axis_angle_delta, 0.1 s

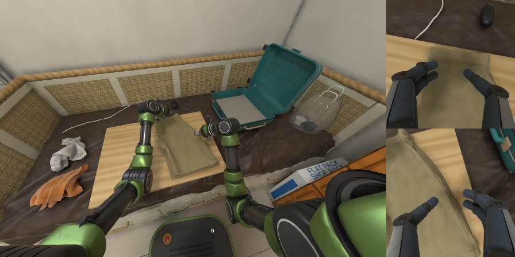R 587 -147 124, 54 -1 -84, -2 -100 0, 47, tips 0 -33 146, 12 32 147, -12 31 147. L 784 103 115, 52 12 -84, 22 -98 0, 48, tips 0 33 145, 12 -32 146, -12 -32 146. Base. Head -8 48. Camera 111 -11 720, 66 -9 -75, -14 -99 0

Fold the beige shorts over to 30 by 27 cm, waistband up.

right position: 2.7 1.6 -0.4; rotation: 0.15 0.99 -0.01 0.6; gripper: 4.8; thumb: 0.0 0.0 0.0; index: 0.0 0.0 0.0; middle: 0.0 0.0 0.0
left position: 0.3 0.4 -0.2; rotation: -0.58 0.82 0.00 1.5; gripper: 4.8; thumb: 0.0 0.0 0.0; index: 0.0 0.0 0.0; middle: 0.0 0.0 0.0
base: 0.0 0.0 0.0
head: 0.1 0.0
